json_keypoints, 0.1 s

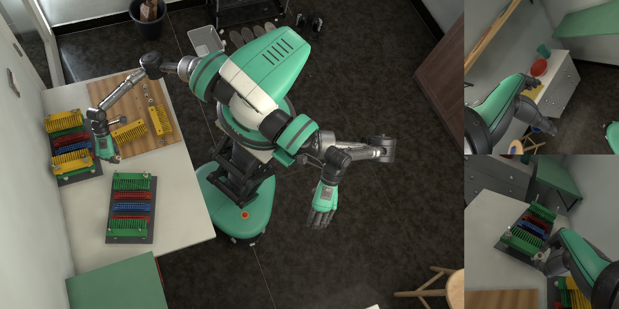R 449 -344 164, -15 15 -98, 74 68 -1, 6, tips 15 32 124, 16 60 125, 7 45 63, -10 42 56, -22 42 51. L 198 401 482, 1 0 -100, -87 -50 -1, 96, tips 15 12 123, 21 -106 124, 4 -106 125, -13 -107 122, -28 -104 102. Base. Camera 727 388 1766, -35 -22 -91, -65 75 7
{"right": {"points": [466.8, -362.7, 281.6, 439.2, -352.7, 164.5, 458.1, -335.4, 164.4], "thumb": [15.0, 31.8, 123.6], "index": [15.6, 59.9, 125.0], "middle": [6.5, 45.0, 62.8], "ring": [-10.4, 42.4, 55.8], "little": [-21.9, 41.6, 51.3]}, "left": {"points": [196.6, 401.2, 601.9, 147.3, 372.2, 481.5, 248.1, 429.7, 482.3], "thumb": [15.1, 12.0, 123.1], "index": [21.1, -105.7, 124.2], "middle": [4.0, -106.2, 125.3], "ring": [-12.5, -106.9, 121.5], "little": [-28.1, -104.4, 102.2]}, "base": [0.0, 0.0, 0.000]}

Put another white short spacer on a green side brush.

{"right": {"points": [496.5, -346.2, 292.7, 472.9, -333.0, 175.4, 488.3, -320.3, 175.4], "thumb": [16.6, 42.2, 120.9], "index": [16.7, 50.5, 122.0], "middle": [6.5, 45.0, 62.7], "ring": [-10.2, 42.4, 55.9], "little": [-21.3, 41.1, 51.6]}, "left": {"points": [196.7, 401.3, 601.8, 147.3, 372.3, 481.5, 248.1, 429.8, 482.2]}, "base": [0.1, 0.1, 0.000]}
